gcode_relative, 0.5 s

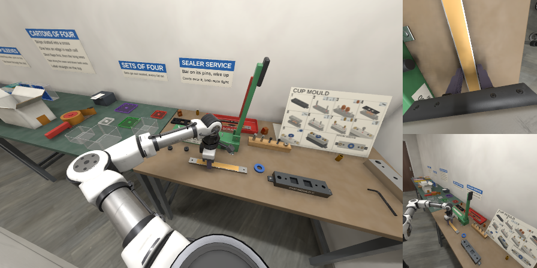R 638 101 816, 0 -3 -100, -100 -8 0, 33. Base. Camera 251 25 1333, 72 22 -65, 29 -96 0

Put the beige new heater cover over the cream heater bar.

G91 G1 X0.4 Y0.7 Z12.4 A0.0 B0.0 C0.0 S0.4
